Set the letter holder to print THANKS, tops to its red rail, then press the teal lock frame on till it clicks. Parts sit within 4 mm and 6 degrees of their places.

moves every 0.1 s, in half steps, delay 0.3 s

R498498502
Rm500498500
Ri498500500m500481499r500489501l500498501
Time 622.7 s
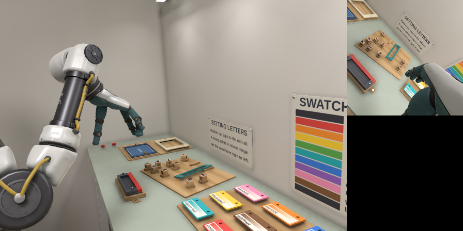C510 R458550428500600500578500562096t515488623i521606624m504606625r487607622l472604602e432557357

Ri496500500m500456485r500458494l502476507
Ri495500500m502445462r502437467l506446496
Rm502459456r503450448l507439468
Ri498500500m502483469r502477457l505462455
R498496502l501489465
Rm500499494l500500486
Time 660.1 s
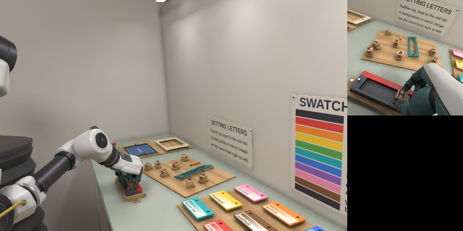C510 R458597457487592537592497538007t516531624i516562626m507544567r490541559l478540553e407566358

Rt500498500i500502500
Rt500496500i500504500
Rt500492500i500510499m500500502r500500502l500500502
Rt500494500i500508499l500500503
Ri499504500m500500502l500500503
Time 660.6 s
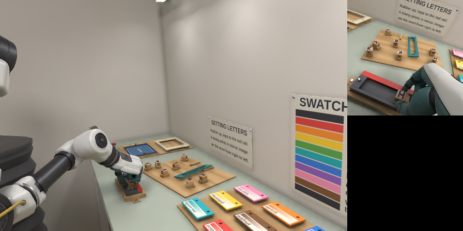C510 R458597457487592537592497538010t516529624i516564626m507544567r490541559l478540553e407566358

Rt499500500m500500505r500500502
Rm499500505l500500502
Ri500499500m500500502r500500502
Rm500500502r500500502
Rl500500501
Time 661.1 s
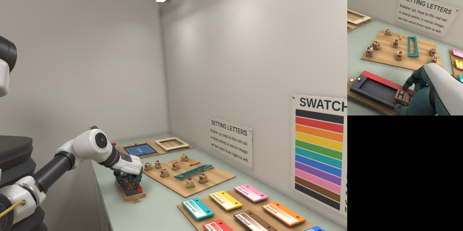C510 R458597457487592537592497538019t515523624i515571626m507543572r490541562l478540557e407566358

R500480502r500500502
R499452504l501499501
R511428520500508500500r500499502l501499501
R532424547500518500500
R556442578500530500500
R573470601500540502500
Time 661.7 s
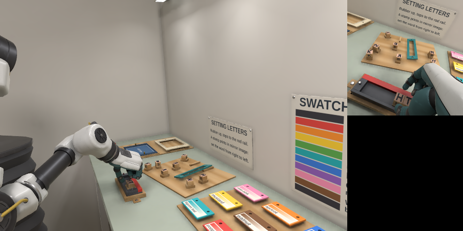C510 R458590458488592537593497537019t515523624i515571626m507543574r490541565l479540559e410567359

R581490614502546502500
R585498617502548500500
R583498616502548500500
R585498615502548500500
R582498612504548501500
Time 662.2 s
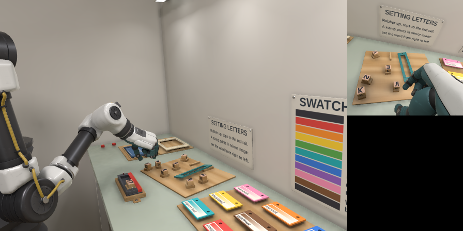C510 R476582481499591540600499506019t515523624i515571626m507543574r490540566l479539559e415573397

R578500606502546498500
R568498594502540498500
R555498574502530498500
R536498547502520498500
R517498521
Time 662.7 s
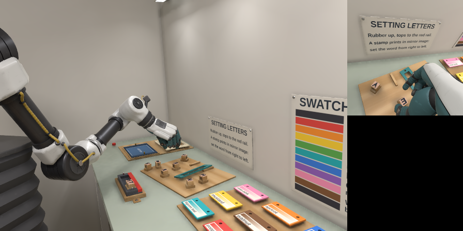C510 R496582507513591540595500469019t515523624i515571626m507543574r490540566l479539559e423562431

R503496505500504500500
R496498497500502500500
hold
hold
R498496500
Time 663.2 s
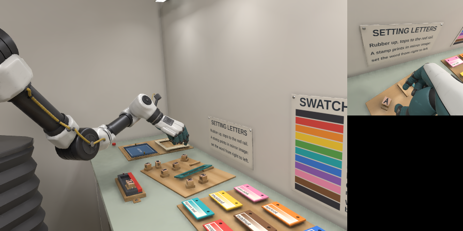C510 R501582513517591539592500460019t515523624i515571626m507543574r490540566l479539559e426556439

hold
R498494498
R499494496
R499494496
hold
hold
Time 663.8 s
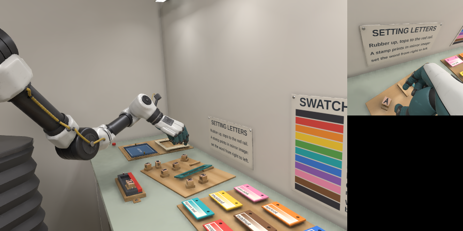C510 R501582513517591539592500460019t515523624i515571626m507543574r490540566l479539559e426556439

R501518508t500502500i500497500
R505540519502500500500t500504499i500495499r500500499
R509556525t500501500i500498500r499500500
R508554527502502500500
R507546521
R504534517
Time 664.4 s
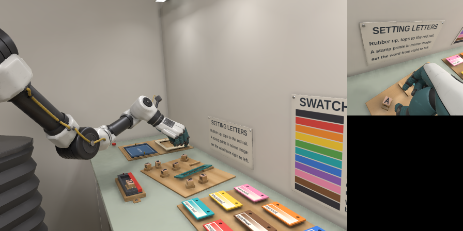C510 R502587515517590539592500460015t515526624i515568625m507543574r490540566l479539559e427555440

R504526513
R503524510
R501514506
hold
hold
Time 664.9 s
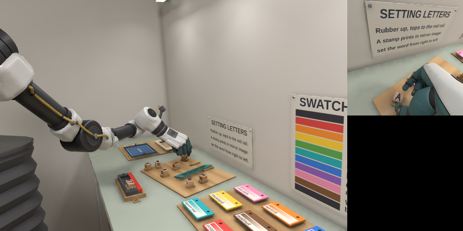C510 R504598520517590539591500459016t515525624i515569626m507543574r490540566l479539559e428550445

hold
hold
Rt500505500i500494500
hold
Ri500493500
Rt500504500i501493500
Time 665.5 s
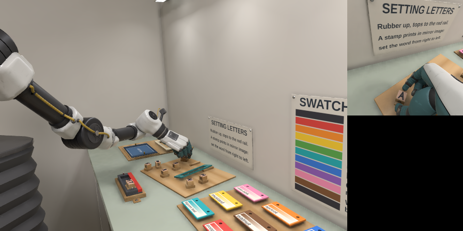C510 R505600521517590539591500459015t515526624i515568626m507543574r490540566l479539559e428550445

Rt500504500i501493500
Rt500502499i501496498
Rt501506498i501493497m500500498r500501498l500500498
Rm500500497r501500497
R498492500t501508498i501493498m500500497l501500497
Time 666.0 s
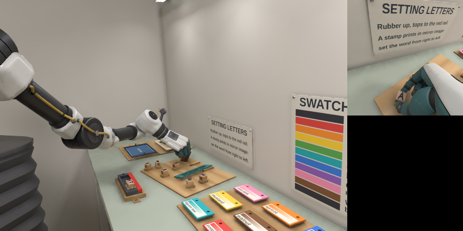C510 R505599521517590539591500459008t515529625i516561627m507543574r490540566l479539559e428550445

R496466499m500500497r500500497
R496436497t500507499m500500497r500500497l501501498
R487416488500496498500
R477416473500490498500m500500497r500501498l500501498
R458438452500480500500
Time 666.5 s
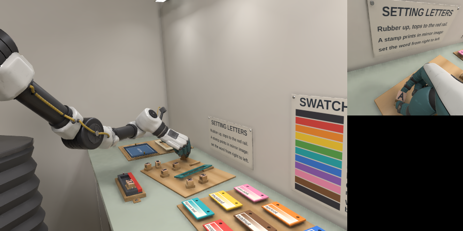C510 R505594521517590539591500459008t515529624i516560625m507544570r490540562l479540556e428550445

R444464434500474500500
R432486418500468500500t501507498r499501499l500500499
R424492409500464500500
R416494402500460500500
R411496395500458500500
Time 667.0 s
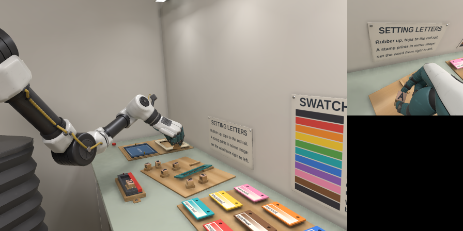C510 R495582509511590542597500474008t515529625i516560625m507544567r490541560l479541554e422562430

R410498393500456500500
R410498393500454500500
R409498395500456500500
R411498395500456500500
R418498406500460500500
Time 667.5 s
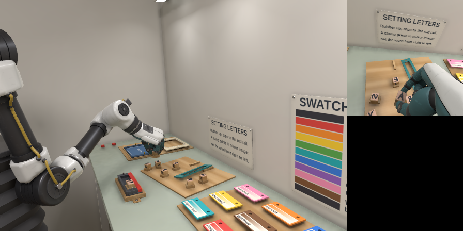C510 R474582484497590543600500509008t515529624i516560625m507544567r490541559l478541553e413573399

R435498429500468500500
R454498453500478500500
R477498479
hold
hold
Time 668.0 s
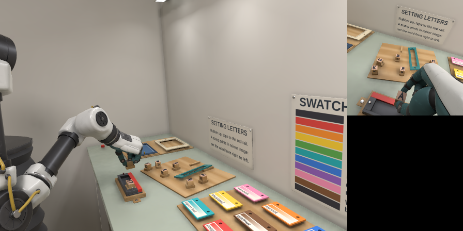C510 R456582464485590541593499537008t515529624i516560625m507544567r490541559l478541553e408570368

hold
hold
R500500502
R499502504
hold
hold
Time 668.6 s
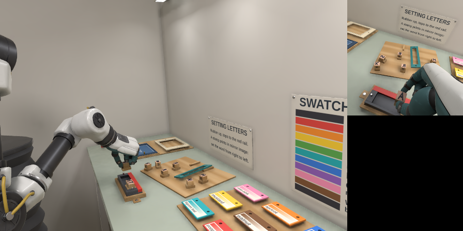C510 R455582463484590540592499538008t515529624i516560625m507544567r490541559l478541553e408570366

hold
R499512504495502503500t502507499i501494499m500501499
R501526504491504505500
R501536504
R499536504496502501500
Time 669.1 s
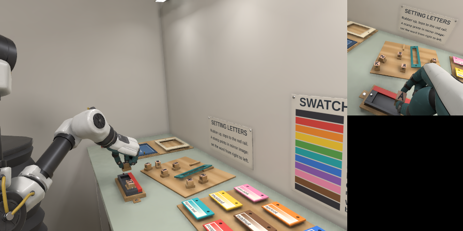C510 R456583463484590540592500538008t515530624i516560626m507544567r490541559l478541553e408570367

R498534502498500502500
R498526502
R498516500
R500506502
hold
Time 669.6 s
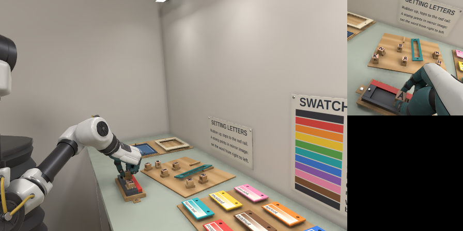C510 R456592463482591536593504537008t516530625i516561626m507545566r490541559l478541553e406570368

hold
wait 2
R498500500505496497500
R499502496507494493500
R499506496507494495500
R498508498
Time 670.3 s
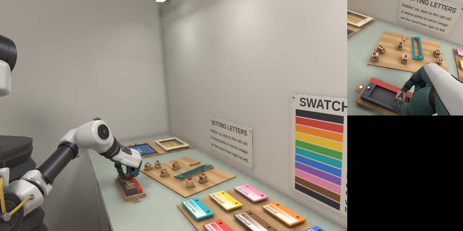C510 R456593463482591537593504537008t516530625i516561626m507545566r490541559l478541553e406570367

R498510502
R498510502
R498508502
R498506502
R500504500
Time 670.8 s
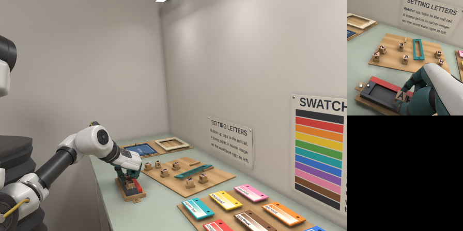C510 R456595462483590539592500540008t516530625i516561626m507545566r490541559l478541553e406569363

R500502500
hold
Rt499507498i500492498
hold
hold
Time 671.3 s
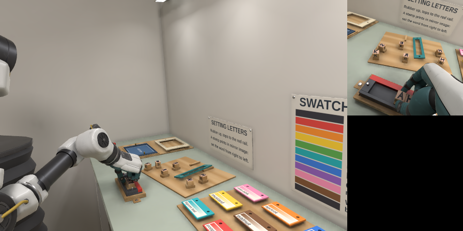C510 R456597462483590539592500540008t517530625i516561626m507545566r490541559l478541553e406568362

hold
Rt500504499i501496499
Rt500501500i500499500
Rt500498500i500502500
Rt500496500i499504500
Rt500491500i499511499m500500502r500500501l500500501
Rr500500502l500499503
Rt499498499i500506499r500500503l500499504
Rt499501500i500501500m499500502r500501503l501499504
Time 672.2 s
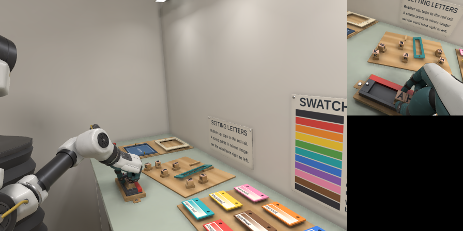C510 R456597462483590539592500540013t516527625i515564626m507545566r490541559l478541553e406568362

Ri500499500m499500505r500500502l501499503
Rt500501500m500500502r500500502l501500502
Rm500500502l500500501
Rm500500502r500500502
R500486502r500499501
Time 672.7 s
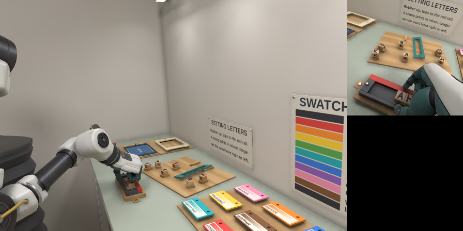C510 R456597462483590539592500540021t515523625i515572626m506544571r490542563l479539559e406568362

R500462502m500500502r500499501
R512438502500504500500m500500502r500499501
R532426500498508500500
R563434498498514500500
R593460497498520500500
R614484495496526499500
